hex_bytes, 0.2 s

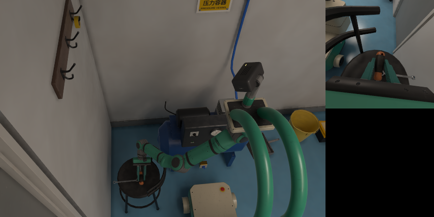R -124 1987 758, -3 76 -65, -99 -12 -10, 33. Camera 2543, 2 82 58, 100 -2 0

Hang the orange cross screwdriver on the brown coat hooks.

8147FC7F1800800800FF4
